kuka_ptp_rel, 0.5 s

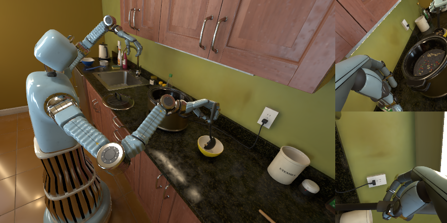R joints 25 79 5 103 26 -58 12, 603 -537 271, 29 -69 -66, 93 2 38, 11, tips 16 74 126, 25 105 127, 6 99 127, -11 96 121, -28 100 106. L joints 100 73 -41 77 108 -87 -8, 555 189 409, 0 0 -100, -71 71 0, 46, tips 16 -58 127, 25 -120 127, 6 -121 127, -11 -121 123, -27 -124 106. Torso joints 372. Camera 25 -849 652, 58 63 -52, 78 -61 13

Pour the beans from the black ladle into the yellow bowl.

R: PTP_REL {A1 -14.82, A2 -5.89, A3 3.68, A4 13.13, A5 -22.65, A6 8.08, A7 0.86}
R: GRIP(0.0)
